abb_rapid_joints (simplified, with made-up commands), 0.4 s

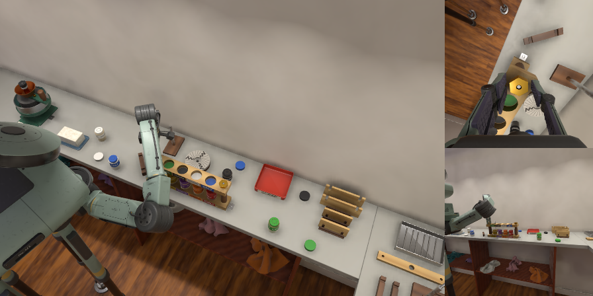R joints 82 108 -58 125 124 -105 -78, 534 -76 161, 0 0 -100, 76 65 0, 44. Torso joints 614. Base. Camera 13 -867 1405, 46 39 -80, 64 -77 -1
MoveAbsJ [82.0,107.5,-57.5,125.1,124.0,-104.5,-78.1], v10, fine, tool0;
g_MoveTo 43.7;
Set_torso [614.4];
Set_base [0.0,0.0,0.0];

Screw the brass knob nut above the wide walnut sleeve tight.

MoveAbsJ [82.1,107.5,-57.4,125.1,123.9,-104.5,-131.4], v10, fine, tool0;
g_MoveTo 24.7;
Set_base [0.1,-0.2,0.0];
